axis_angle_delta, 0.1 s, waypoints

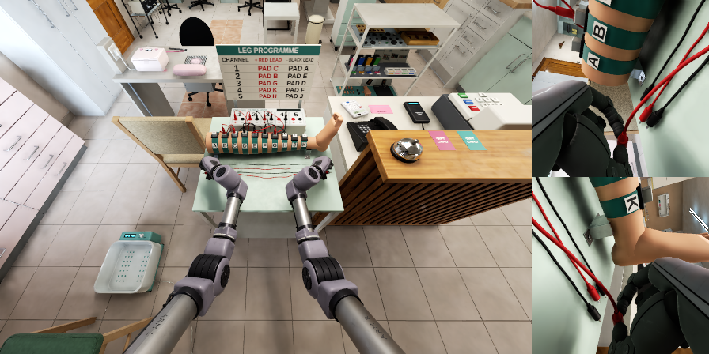R 657 -276 876, 4 -65 -76, 98 -12 16, 1, tips 15 34 108, 22 56 109, 5 45 64, -12 43 57, -28 40 51. L 655 275 874, 0 65 -76, -97 -17 -15, 0, tips 15 -35 108, 22 -56 110, 5 -44 63, -12 -42 56, -28 -40 51. Base. Head 0 60. Camera 226 0 1579, 50 0 -87, 0 -100 0

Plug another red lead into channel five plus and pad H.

right position: 1.1 1.6 7.0; rotation: 0.99 0.13 0.11 17.3; gripper: 0.0; thumb: 0.1 0.8 -0.4; index: -0.1 -0.8 -0.5; middle: 0.0 -0.1 0.0; ring: 0.0 0.0 -0.1; little: 0.0 0.1 -0.1
left position: 1.1 -1.7 7.1; rotation: -0.98 0.10 -0.19 17.3; thumb: 0.2 -0.9 -0.4; index: 0.0 0.8 -0.5; ring: 0.0 -0.1 0.0; little: 0.0 0.0 0.0
base: 0.0 0.0 0.0
head: 0.2 0.0
